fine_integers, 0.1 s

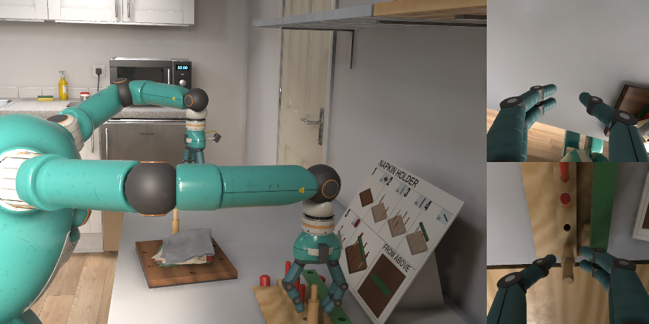R 620 -428 74, 0 0 -100, 100 -2 0, 35, tips 0 -26 145, 12 26 147, -12 25 146. L 471 290 144, -1 0 -100, 26 -97 -1, 34, tips 0 26 146, 12 -25 147, -12 -25 146. Base. Camera 295 -1336 559, 19 96 -22, 98 -19 3
62004,-42823,7380,22372,22010,-47,3489,0,-2645,14515,1151,2568,14689,-1151,2540,14610,47115,28964,14430,-31105,-4119,138,3387,0,2599,14555,1152,-2493,14669,-1151,-2502,14627,0,0,0

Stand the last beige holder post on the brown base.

62018,-42840,7360,22371,22005,-37,2998,0,-2345,14615,1152,2068,14689,-1152,2240,14710,47127,28978,14412,-31106,-4118,138,3410,0,2629,14526,1151,-2473,14679,-1151,-2518,14624,0,2,0
